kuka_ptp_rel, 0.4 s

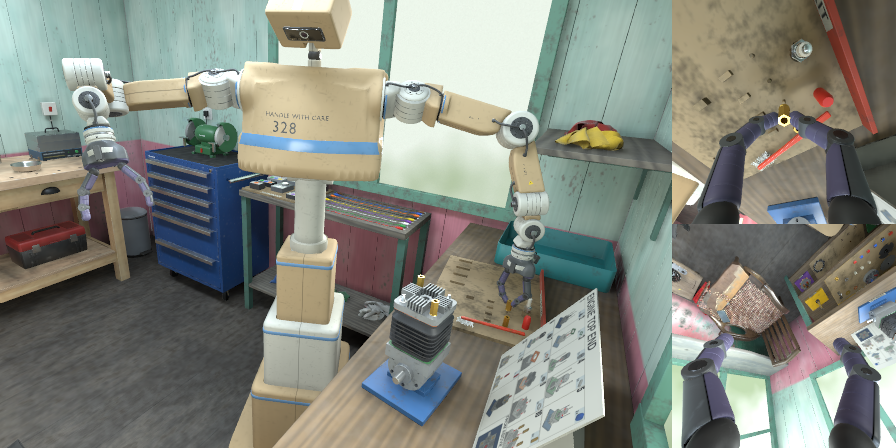R joints 63 70 -46 107 -83 3 15, 405 -371 1212, 30 33 -89, -35 91 22, 120, tips 0 -68 146, 0 68 147. L joints 51 82 -125 75 -17 10 -48, 123 636 918, 0 0 -100, 77 64 0, 8, tips 0 13 146, 0 -12 146. Torso joints 745. Base. Camera 1174 189 1519, -93 -8 -36, -11 99 6

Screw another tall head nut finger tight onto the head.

L: PTP_REL {A1 5.88, A2 4.15, A3 3.57, A4 4.21, A5 -9.41, A6 -1.75, A7 0.80}
L: GRIP(0.0)
